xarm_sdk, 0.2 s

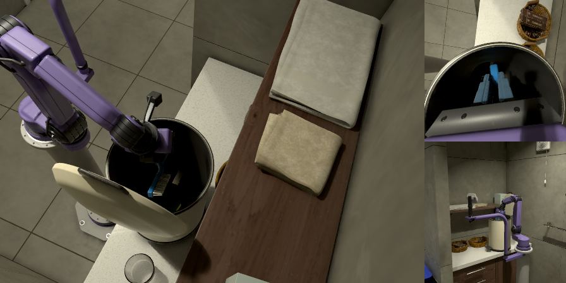R 396 2 319, 10 38 -92, 93 29 22, 18. Camera 580 -294 1039, -10 44 -89, 92 38 9
arm.set_servo_cartesian([396.3, 2.3, 318.5, 166.3, -19.0, 112.0])
arm.set_gripper_position(161)

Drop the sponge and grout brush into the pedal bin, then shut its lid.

arm.set_servo_cartesian([392.5, 4.2, 293.7, 167.1, -17.3, 112.3])
arm.set_gripper_position(450)
